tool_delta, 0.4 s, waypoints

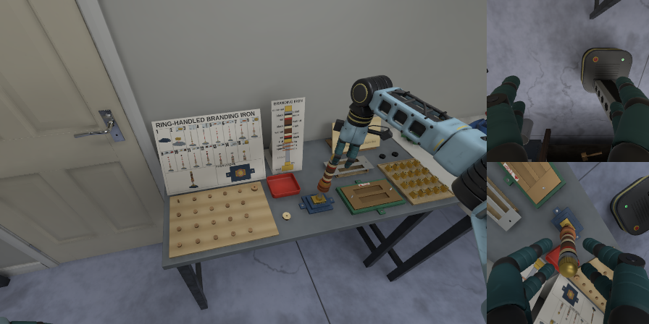R 309 478 498, 0 100 -1, -42 -1 -91, 36, tips 19 -26 131, 19 26 131, -19 26 131, -19 -26 131. L -403 513 36, 0 100 0, 98 0 21, 112, tips 19 66 131, 19 -66 131, -19 -66 131, -19 66 131. Base. Head -12 45. Camera 1523, 0 71 71, 100 0 0

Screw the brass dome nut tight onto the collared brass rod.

R499494500501500460499t500500500i500500500m500500500r500500500 L500500500 B500500500
